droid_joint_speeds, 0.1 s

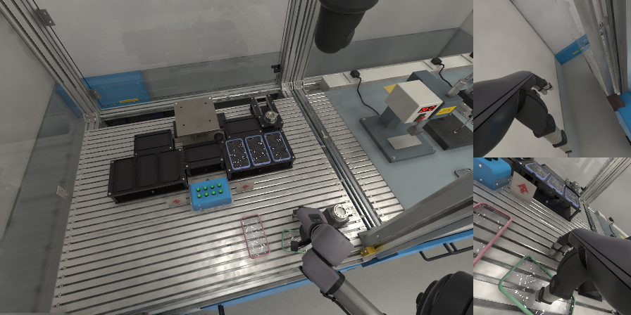R joints -36 9 129 -18 -67 47, 266 -354 821, -2 2 -100, 80 -60 -3, 71, tips 15 -2 124, 24 84 126, 5 84 125, -14 84 122, -35 82 111. L joints 46 64 95 68 -100 -4, 500 574 1249, 3 4 -100, -99 16 -3, 96, tips 15 12 123, 26 -105 124, 5 -106 125, -16 -106 122, -40 -102 103. Torso joints 479. Base. Camera 216 -45 1581, 44 -35 -83, -62 -78 0

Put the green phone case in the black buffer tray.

[0.00, 0.00, -0.01, 0.00, 0.01, 0.01, 0.41, 0.000, 0.000, 0.000, 0.000, 0.000, 0.000, 0.000, 0.000, 0.000, 0.000, 0.000, 0.000, 0.000, 0.000, 0.000, 0.00, 0.00, 0.00, 0.00, 0.00, 0.00, 0.00, 0.000, 0.000, 0.000, 0.000, 0.000, 0.000, 0.000, 0.000, 0.000, 0.000, 0.000, 0.000, 0.000, 0.000, 0.000, 0.000, 0.000, 0.000, 0.00]
